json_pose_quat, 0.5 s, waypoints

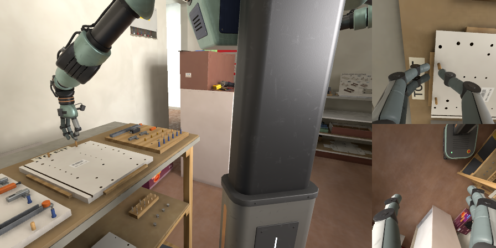R 351 -380 280, 0 0 -100, 0 100 0, 126, tips 0 -75 146, 12 74 147, -12 74 147. L 428 625 80, 0 0 -100, -61 -79 0, 16, tips 0 17 145, 12 -16 146, -12 -15 146. Base. Camera -498 266 393, 94 -16 -29, -17 -99 0
{"right": {"position": [0.351, -0.380, 0.280], "rotation": [0.001, 0.000, -1.000, 0.000], "gripper": 0.126, "thumb": [0.000, -0.075, 0.146], "index": [0.012, 0.074, 0.147], "middle": [-0.012, 0.074, 0.147]}, "left": {"position": [0.428, 0.625, 0.080], "rotation": [0.002, 0.947, -0.322, 0.000], "gripper": 0.016, "thumb": [0.000, 0.017, 0.145], "index": [0.012, -0.016, 0.146], "middle": [-0.012, -0.015, 0.146]}, "base": [0.000, 0.000, 0.000]}

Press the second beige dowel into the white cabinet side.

{"right": {"position": [0.351, -0.379, 0.280]}, "left": {"position": [0.431, 0.627, 0.070], "rotation": [0.001, 0.947, -0.322, 0.000], "thumb": [0.000, 0.018, 0.145]}}
